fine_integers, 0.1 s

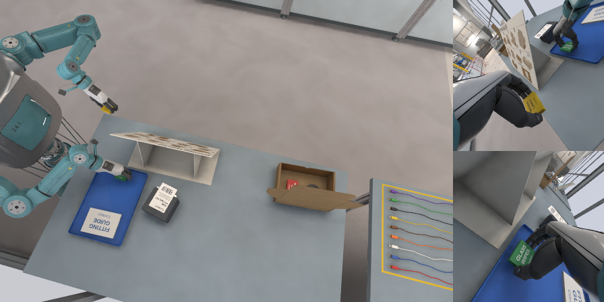R 570 -87 901, 0 0 -100, 100 -3 0, 53, tips 15 13 124, 21 81 125, 4 81 125. L 428 172 1014, 0 1 -100, -98 18 0, 45, tips 16 -16 124, 21 -76 125, 4 -76 125. Base. Camera 1099 -339 2056, -7 39 -92, 97 24 3
57046,-8662,90105,-22577,-21825,-45,5294,1525,1263,12434,2149,8050,12541,417,8063,12504,42768,17177,101405,-20097,24070,41,4487,1585,-1650,12414,2087,-7629,12518,411,-7645,12516,0,0,0

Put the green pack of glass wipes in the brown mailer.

56862,-8752,94705,-22563,-21832,-6,3804,1612,2918,12238,2121,7000,12438,418,7411,12401,42746,17178,101425,-20094,24069,34,3043,1631,-3322,12125,2051,-6528,12323,422,-7069,12362,2,1,3
